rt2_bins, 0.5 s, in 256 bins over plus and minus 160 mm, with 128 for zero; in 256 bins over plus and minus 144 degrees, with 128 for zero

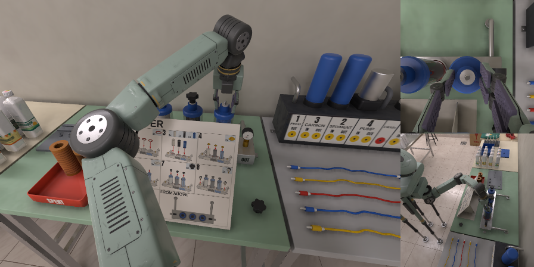R 817 -95 230, 34 -5 -94, -14 -99 0, 44. Base. Camera 243 -1 544, 79 -1 -61, -1 -100 0

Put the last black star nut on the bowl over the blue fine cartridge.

0 114 123 172 128 129 129 162 128 128 128
